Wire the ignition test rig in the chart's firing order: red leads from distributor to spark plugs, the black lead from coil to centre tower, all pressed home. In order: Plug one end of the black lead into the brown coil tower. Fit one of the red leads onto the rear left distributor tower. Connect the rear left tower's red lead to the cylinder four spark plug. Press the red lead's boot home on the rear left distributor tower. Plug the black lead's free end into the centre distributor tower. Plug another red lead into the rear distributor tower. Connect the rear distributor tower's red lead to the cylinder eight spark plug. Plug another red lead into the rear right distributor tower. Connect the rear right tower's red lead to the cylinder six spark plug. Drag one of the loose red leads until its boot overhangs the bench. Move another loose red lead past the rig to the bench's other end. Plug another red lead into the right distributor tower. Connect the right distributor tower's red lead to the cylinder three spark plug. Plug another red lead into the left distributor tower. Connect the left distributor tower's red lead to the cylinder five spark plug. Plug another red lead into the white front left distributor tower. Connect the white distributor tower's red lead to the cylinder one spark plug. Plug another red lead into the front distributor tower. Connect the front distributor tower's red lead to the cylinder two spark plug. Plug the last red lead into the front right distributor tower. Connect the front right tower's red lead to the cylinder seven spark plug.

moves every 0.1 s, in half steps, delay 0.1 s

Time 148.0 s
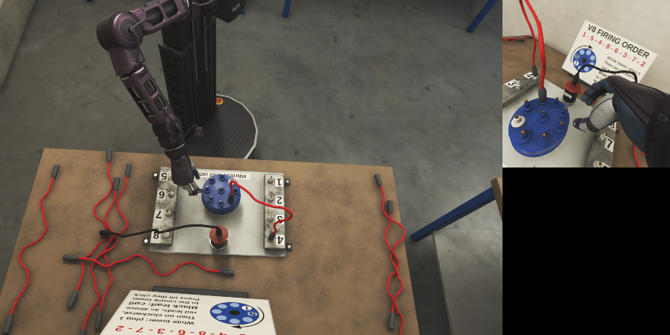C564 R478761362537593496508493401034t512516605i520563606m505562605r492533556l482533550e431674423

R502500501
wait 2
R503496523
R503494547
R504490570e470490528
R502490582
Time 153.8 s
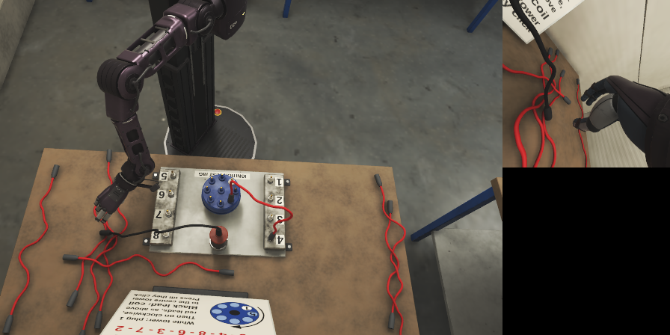C564 R410778341451586486464465413034t512516605i520563606m505562605r492533556l482533550e433687398

R466586478512504508500
R475582478510504507500
R489570480508502506500
R502556481505502504500
R512542483
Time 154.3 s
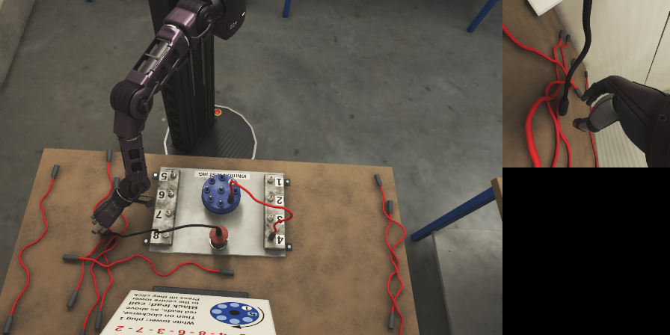C564 R403796337447584494463471412034t512516605i520563606m505562605r492533556l482533550e437708397

R515532487
R510518492
hold
R502500501
R500500500
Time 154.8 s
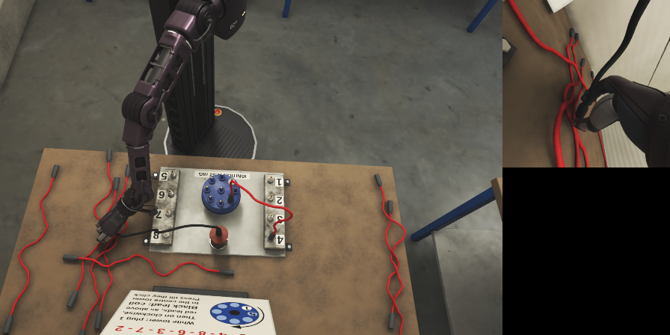C564 R405803333446584495463471412034t512516605i520563606m505562605r492533556l482533550e440718398

hold
hold
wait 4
R501496503
hold
hold
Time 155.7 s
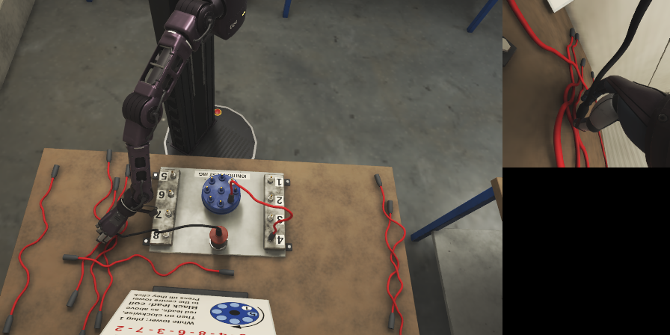C564 R405803333446584495463471412034t512516605i520563606m505562605r492533556l482533550e440719398

hold
Rt502509500i498494500m498494500
Rt502517500i499492501m498492502
Ri499492501m498492502
Ri500492500m500490500
Rt500506499i499491499m500490498
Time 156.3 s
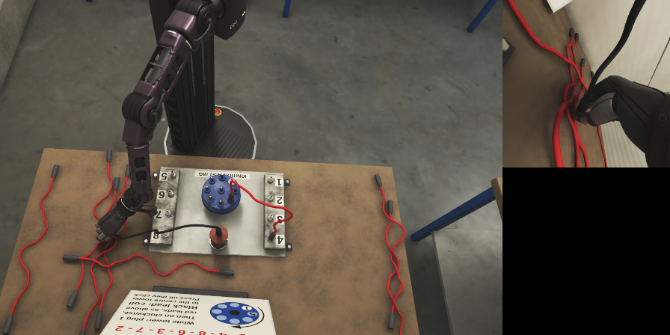C564 R405803333446584495463471412015t514529605i518556607m503556607r492533556l482533550e440719398

Rt500508497i499490498m500491497
Rt500510496i499489498m501488496
Rt499511496i499489498m501487495
Rt499516494
Rt500521492m501490495
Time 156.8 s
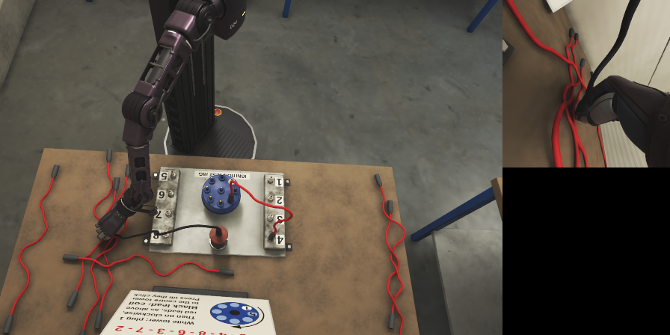C564 R405803333446584495463471412011t513526606i518551607m503547607r492533556l482533550e440719398

hold
hold
hold
hold
R501470503
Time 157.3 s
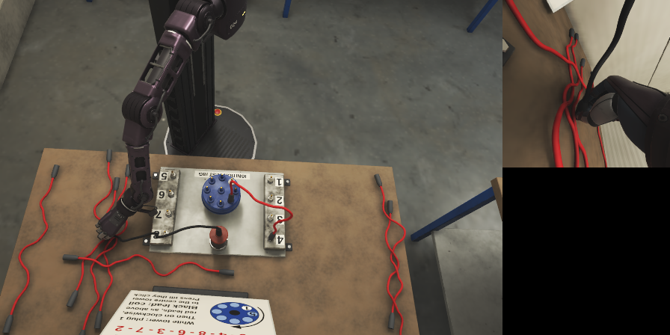C564 R405803333446584495463471412010t512528605i518553608m503549607r492533556l482533550e440719398

R501438503
R499406502498496495500
R500392504498494486500
R498382504496492479500
R500378504496492474500
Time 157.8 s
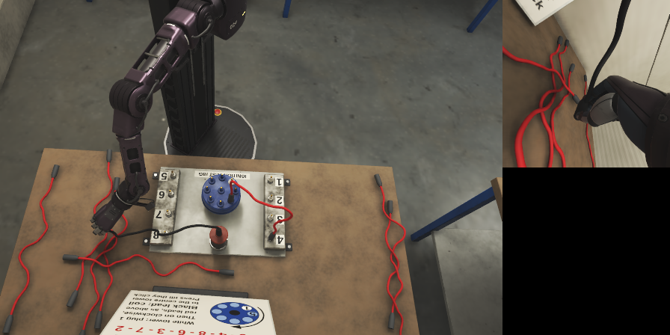C564 R405785333451587492464472411010t512529605i518553608m503549607r492533556l482533550e434694397

R510384511497492472500
R528392521498492471500
R555418538498490471500
R578442551497490468500
R592466559498490466500
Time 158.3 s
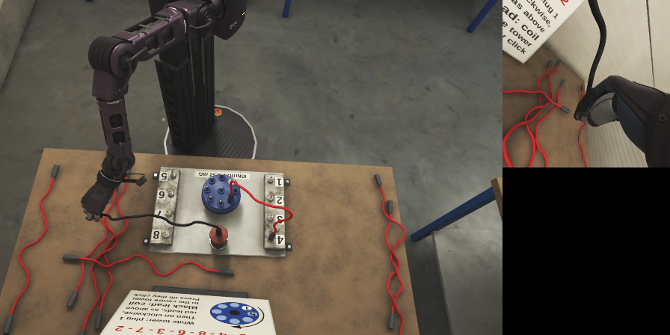C564 R411762337471595487465477409010t512529605i518553608m503549607r492533556l482533550e430671404

R594478560500490467500
R597488562500490465500
R600492561500492465500
R600498561502492466500
R599500558503492469500
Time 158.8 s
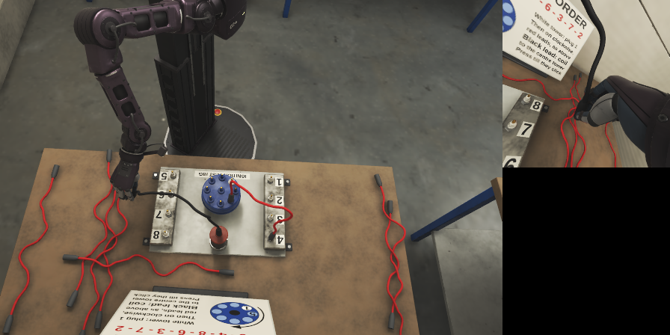C564 R437757353503599485467487406010t512529605i518553608m503549607r492533556l482533550e422662416

R599500558502492470500
R604500556502492470500
R603502553504492471500e491522496
R608504549504492476500e499528482
R611506541504494482500e510536467
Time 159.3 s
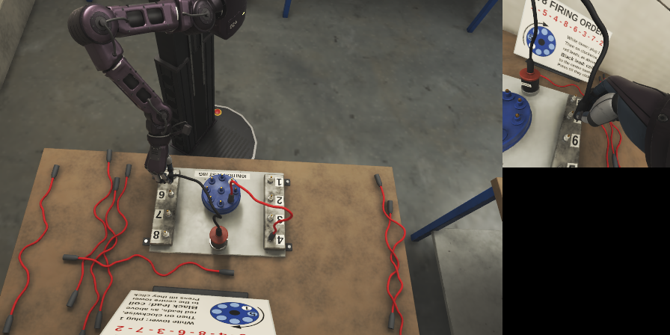C564 R460757366526596488471496404010t512529605i518553608m503549607r492533556l482533550e419665417

R611506531500498489500
R612510505
R606514480501500498500
R589526468
R569530470
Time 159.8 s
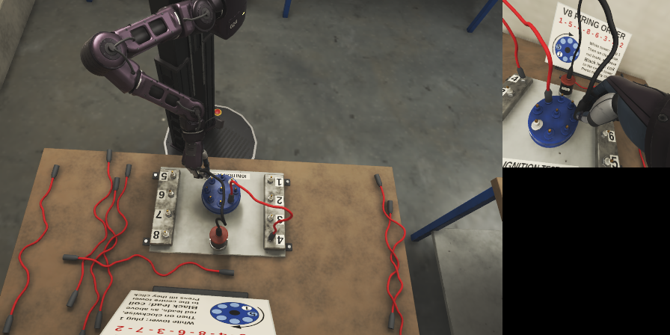C564 R487759370534593490473500404009t512529605i518553608m503548607r492533556l482533550e425678406

R539524482
R519514493
R504506500
R500504500
hold
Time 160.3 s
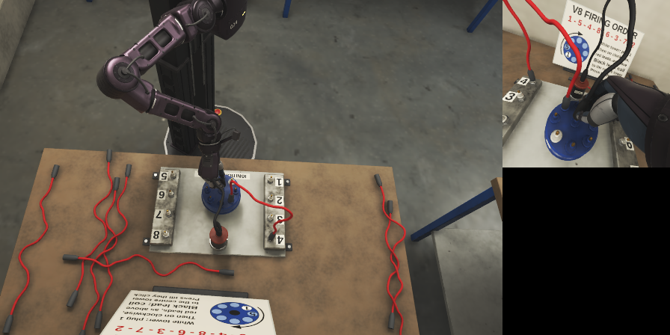C564 R496764366534593491473500404009t512529605i518553608m503548607r492533556l482533550e431687400

hold
hold
hold
R500510504491500505500
R499520506485500509500
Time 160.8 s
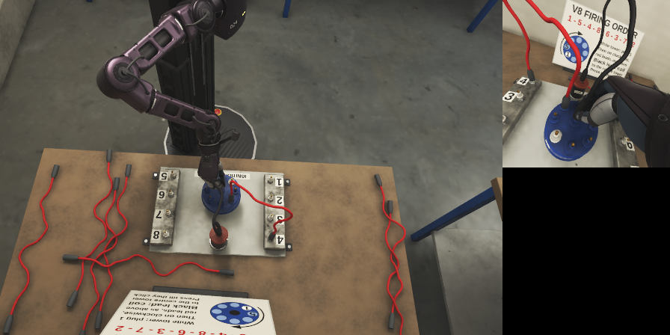C564 R496764365534593490473500404009t512529605i518553608m503548607r492533556l482533550e431688399

R501526507485500509500
R503522503488500508500
R503516503491500505500
R502512505
R501506503499500502500
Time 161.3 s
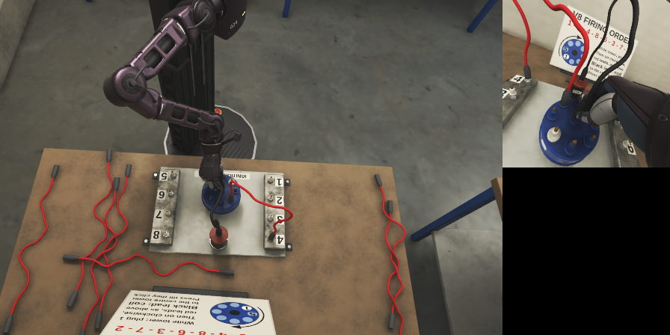C564 R496770366529594481473488404009t512529605i518553608m503548607r492533556l482533550e434693397

hold
R502502501
R502502501
hold
hold
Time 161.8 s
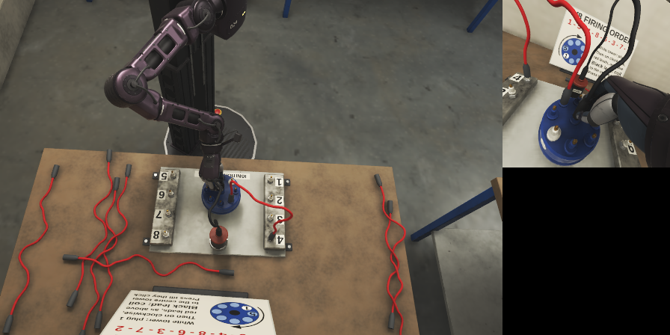C564 R496771366528594481473488404009t512529605i518553608m503548607r492533556l482533550e435694397

hold
hold
R502500501
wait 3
R502502501499500502500
R504506502498500504500
R505514502498500504500
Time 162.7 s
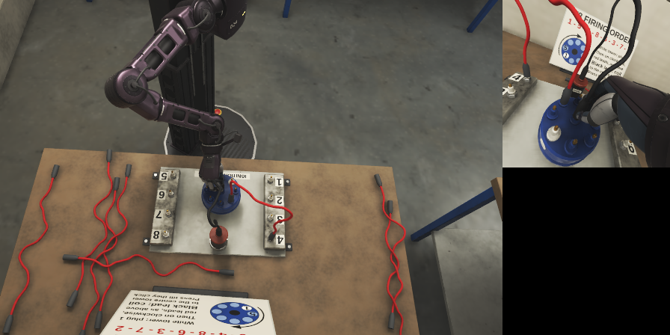C564 R496771366528594480473488404009t512529605i518553608m503548607r492533556l482533550e435694397

R505522502
R505528502t498506499
R505528502t498510499
R506526501t498514498
Rt500520496
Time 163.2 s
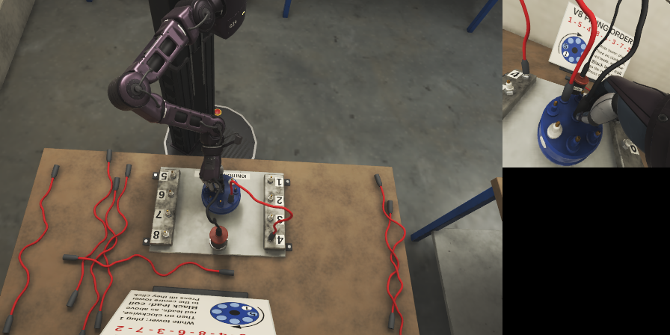C564 R496775366527594479473486405010t510527606i518551608m503547606r492533556l482533550e437698396

Rt502525492
Rt502526491
hold
hold
hold
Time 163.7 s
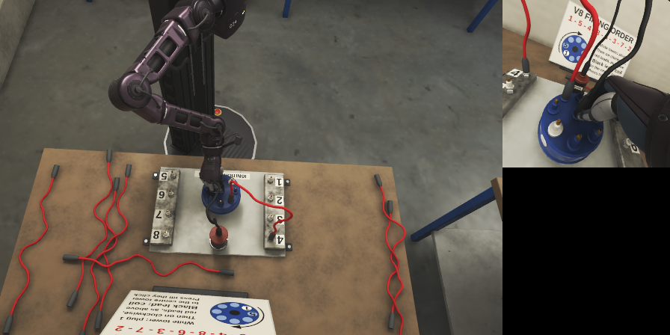C564 R496775366527594479473487405009t510529606i518553608m503549607r492533556l482533550e437698396

hold
R507512499
hold
R508514497
R508514497
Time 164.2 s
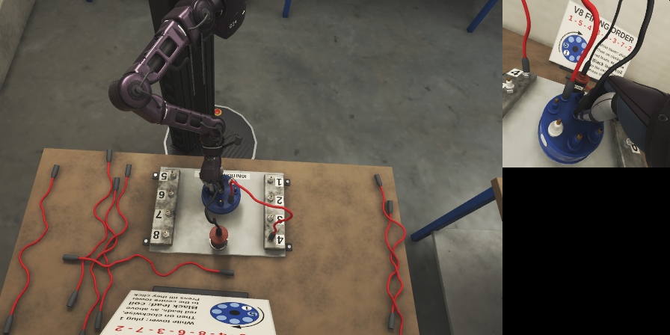C564 R496776366527594479473487405009t509529606i518553608m503549607r492533556l482533550e437698396

R508514497
hold
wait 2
R505508498
R503504499
R502500501
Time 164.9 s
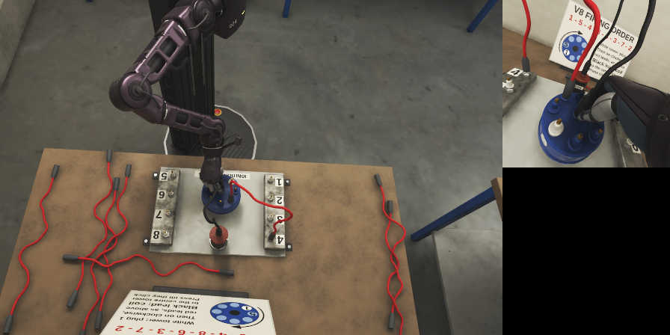C564 R496776366527594480473487405009t509530606i518553608m503549607r492533556l482533550e437698396

R502496501
hold
hold
R503500499t500503498i499492498m501492496
R497498501t500501500i500497500m500497499
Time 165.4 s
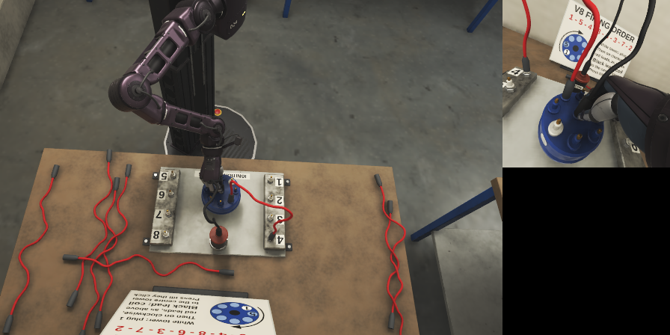C564 R496776366527594480473487404009t509530606i518553608m503549607r492533556l482533550e436697396

R472478514t500499500i500501500m500502500
R441454528t500499500i499504500m499505501
R422446542t500496499i498505499m499507500
R421454548t502487499i499514499m500515500
R433464546t503487499i501510498m501512499
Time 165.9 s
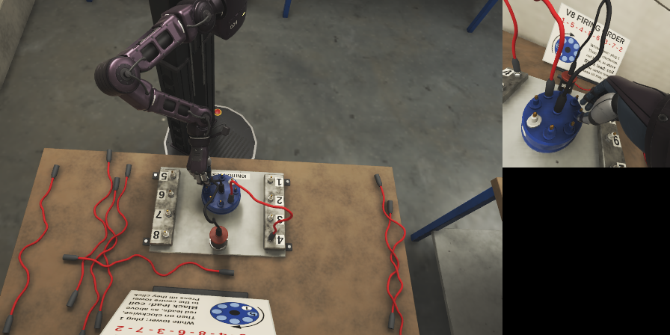C564 R484768371527594480473487404017t509526606i517557607m503553607r492533556l482533550e430686400

R448472538t503491499i503505498m502507499
R470482524t502497499i503499499
R486492511
Rt501501500i501498500m501500500
R500502500
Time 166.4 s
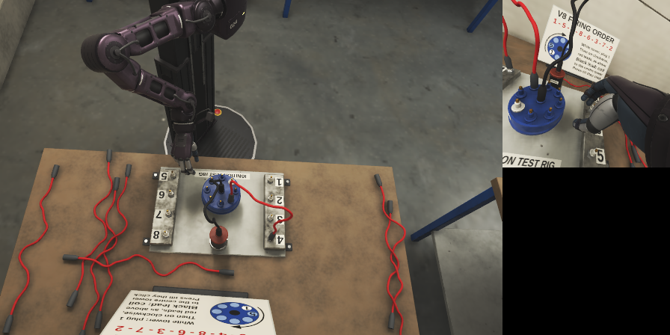C564 R474763378527594480473487404035t512515604i520563606m505563606r492533556l482533550e425674407

hold
hold
R502500501
hold
hold
hold
R504498502
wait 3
B499497498
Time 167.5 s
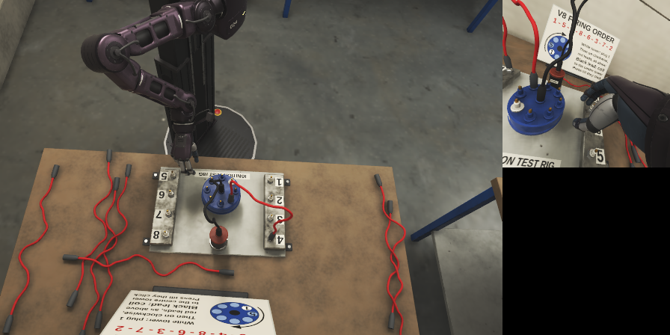C564 R474763378527594480473487404034t513516605i520562606m505563606r492533556l482533550e425674407

B496490492
B492479483
B487468475
B483458468
B480452463
